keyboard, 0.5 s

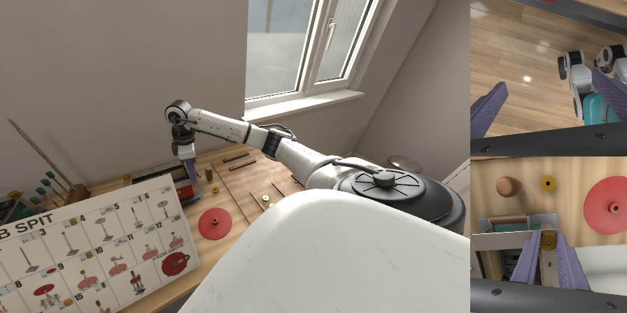R -161 434 431, 0 100 0, 27 0 -96, 23. L -312 196 -197, 0 100 0, 61 0 79, 128. Base. Head -52 38. Camera 561, 0 61 79, 100 0 0

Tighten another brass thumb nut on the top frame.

R> a1 q1 z10
